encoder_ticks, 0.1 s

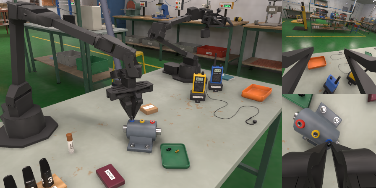R joints 42 11 102 0 67 -128, 353 -208 893, 0 0 -100, -17 -99 0, 6. L joints -83 -63 142 77 99 104, 258 477 1121, 94 -23 -25, -22 -97 8, 66. Camera 878 -609 1250, -70 59 -39, 65 76 0
2524,2172,3203,2047,2814,586,6,1107,1331,3668,2921,3173,3228,66

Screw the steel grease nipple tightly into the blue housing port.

2525,2173,3202,2047,2812,859,0,1107,1331,3668,2921,3173,3228,66
